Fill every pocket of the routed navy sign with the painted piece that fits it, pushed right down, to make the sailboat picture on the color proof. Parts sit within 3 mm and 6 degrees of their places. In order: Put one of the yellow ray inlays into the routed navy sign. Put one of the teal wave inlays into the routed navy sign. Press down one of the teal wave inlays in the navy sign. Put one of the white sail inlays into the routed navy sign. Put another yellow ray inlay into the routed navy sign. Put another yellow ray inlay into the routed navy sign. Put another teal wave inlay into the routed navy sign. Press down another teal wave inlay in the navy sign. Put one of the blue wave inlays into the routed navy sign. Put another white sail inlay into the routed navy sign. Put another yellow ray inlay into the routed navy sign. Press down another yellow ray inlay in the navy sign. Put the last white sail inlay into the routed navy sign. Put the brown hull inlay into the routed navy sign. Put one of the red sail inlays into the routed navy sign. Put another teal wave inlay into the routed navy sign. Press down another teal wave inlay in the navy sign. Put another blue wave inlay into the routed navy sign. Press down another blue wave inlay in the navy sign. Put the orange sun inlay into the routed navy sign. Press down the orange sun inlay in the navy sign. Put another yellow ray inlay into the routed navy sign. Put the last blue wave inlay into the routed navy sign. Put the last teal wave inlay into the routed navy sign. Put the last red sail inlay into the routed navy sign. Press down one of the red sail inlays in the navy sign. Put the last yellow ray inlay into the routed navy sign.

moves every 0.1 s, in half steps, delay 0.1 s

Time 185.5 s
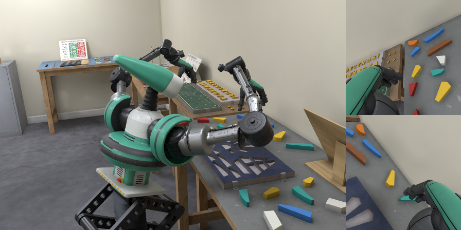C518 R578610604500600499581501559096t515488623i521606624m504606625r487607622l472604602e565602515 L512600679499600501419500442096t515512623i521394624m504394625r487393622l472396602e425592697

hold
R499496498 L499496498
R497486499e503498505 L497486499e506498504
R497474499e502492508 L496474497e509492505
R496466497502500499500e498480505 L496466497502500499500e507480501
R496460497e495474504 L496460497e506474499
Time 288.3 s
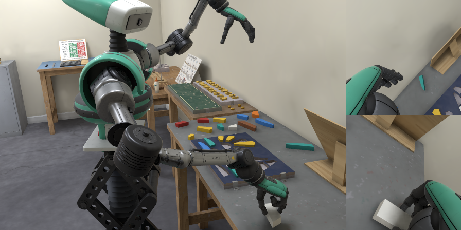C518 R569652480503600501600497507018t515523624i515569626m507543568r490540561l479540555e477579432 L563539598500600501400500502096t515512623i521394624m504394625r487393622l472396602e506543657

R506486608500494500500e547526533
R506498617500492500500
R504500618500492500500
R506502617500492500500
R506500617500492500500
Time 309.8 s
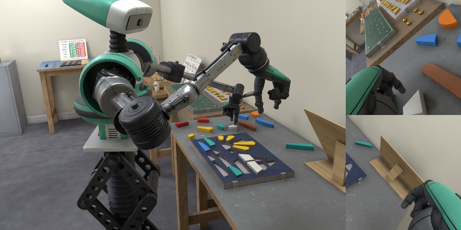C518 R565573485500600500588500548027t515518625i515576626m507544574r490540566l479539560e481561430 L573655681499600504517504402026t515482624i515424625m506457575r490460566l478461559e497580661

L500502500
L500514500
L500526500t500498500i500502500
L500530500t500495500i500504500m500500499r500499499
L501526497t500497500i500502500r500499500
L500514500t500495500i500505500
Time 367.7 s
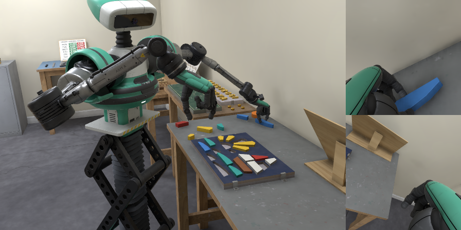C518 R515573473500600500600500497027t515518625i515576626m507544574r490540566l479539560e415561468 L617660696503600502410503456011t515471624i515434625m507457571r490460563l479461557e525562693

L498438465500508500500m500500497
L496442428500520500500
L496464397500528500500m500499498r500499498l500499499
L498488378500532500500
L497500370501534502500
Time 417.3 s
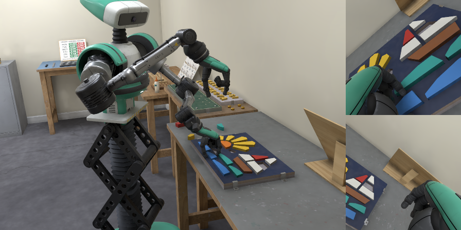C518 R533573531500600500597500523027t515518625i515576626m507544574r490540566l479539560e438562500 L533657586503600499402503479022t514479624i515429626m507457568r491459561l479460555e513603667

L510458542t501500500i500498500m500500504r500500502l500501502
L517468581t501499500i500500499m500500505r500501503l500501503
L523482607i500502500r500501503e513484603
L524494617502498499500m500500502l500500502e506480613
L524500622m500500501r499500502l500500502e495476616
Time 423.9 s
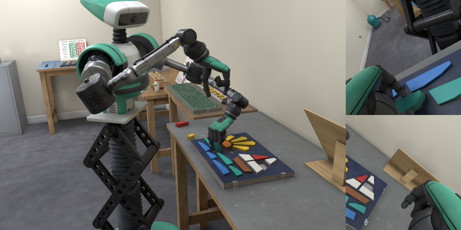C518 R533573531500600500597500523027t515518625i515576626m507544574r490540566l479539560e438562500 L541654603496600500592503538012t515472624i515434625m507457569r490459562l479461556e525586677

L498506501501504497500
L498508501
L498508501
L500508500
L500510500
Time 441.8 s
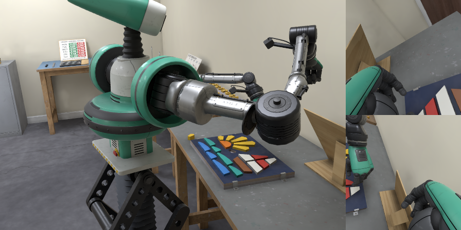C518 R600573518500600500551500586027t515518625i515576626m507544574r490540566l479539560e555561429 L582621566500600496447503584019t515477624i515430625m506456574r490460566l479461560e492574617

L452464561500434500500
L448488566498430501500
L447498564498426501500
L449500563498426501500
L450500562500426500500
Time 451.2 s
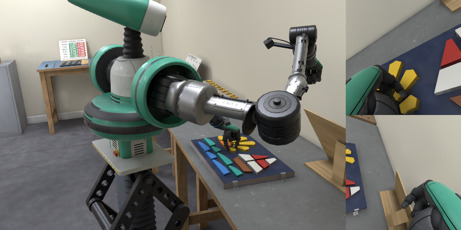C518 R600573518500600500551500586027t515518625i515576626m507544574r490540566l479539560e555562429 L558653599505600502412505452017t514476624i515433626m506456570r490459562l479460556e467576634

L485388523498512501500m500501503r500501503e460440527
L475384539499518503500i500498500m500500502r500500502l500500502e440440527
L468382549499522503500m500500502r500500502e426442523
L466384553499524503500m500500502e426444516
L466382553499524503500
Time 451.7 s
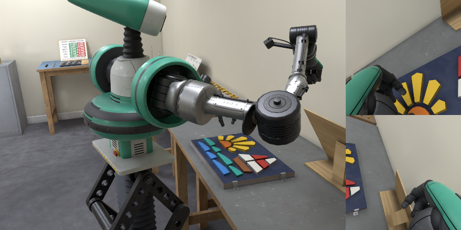C518 R600573518500600500551500586027t515518625i515576626m507544574r490540566l479539560e555561429 L552624609504600501406504465022t515479624i515428626m507456573r491459565l478460558e450560640

L466384553499524503500l500501501
L466382553499524503500
L466382554499524503500l501501501
L467384552499524503500
L467392550499524503500
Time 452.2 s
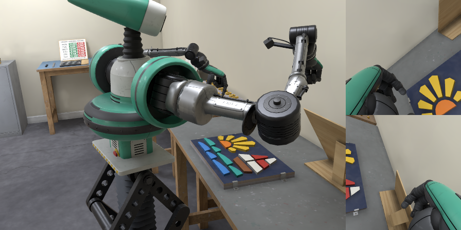C518 R600573518500600500551500586027t515518625i515576626m507544574r490540566l479539560e555562429 L543593623502600500401502486022t515479624i515428626m507457574r491459566l479461560e435552641

L472406543501520502500
L480428532501516502500
L488454521501510502500e499486498
L494480510e499486498
Le497494499
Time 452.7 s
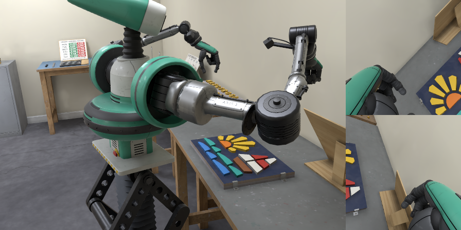C518 R600573518500600500551500586027t515518625i515576626m507544574r490540566l479539560e555561429 L538574632500600501400500501022t515479624i515428626m507457574r491459566l479461560e433549640

L500500500
hold
L500498500
hold
hold
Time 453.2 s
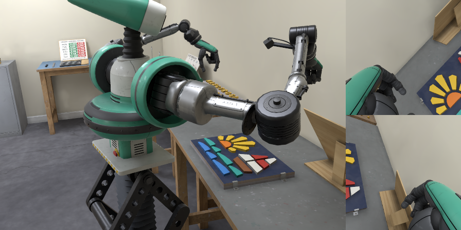C518 R600573518500600500551500586027t515518625i515576626m507544574r490540566l479539560e555562429 L538573632500600501400500501022t515479624i515428626m507457574r491459566l479461560e433549640

hold
hold
hold
hold
hold
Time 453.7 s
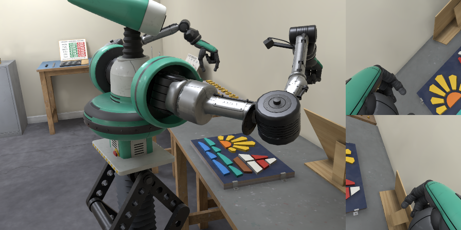C518 R600573518500600500551500586027t515518625i515576626m507544574r490540566l479539560e555562429 L538573632500600501400500501022t515479624i515428626m507457574r491459566l479461560e433549640

done
